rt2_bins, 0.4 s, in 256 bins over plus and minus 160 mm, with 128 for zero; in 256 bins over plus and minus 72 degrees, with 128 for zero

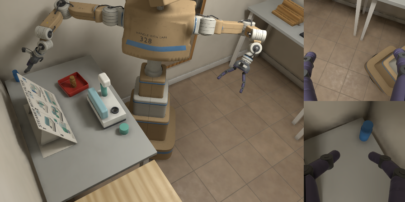R 196 -790 158, 8 -64 -77, -99 -14 1, 47, tips 0 -32 146, 0 32 147. L 269 450 270, 53 -42 -73, -54 -83 9, 126, tips 0 75 146, 0 -74 147. Base. Camera 1345 -7 1320, -64 1 -76, -7 99 7

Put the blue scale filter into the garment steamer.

0 112 61 116 126 128 111 159 128 128 128 128 128 128 128 128 128 128 128 128 0 128 128 128 128 128 128 128 128 128
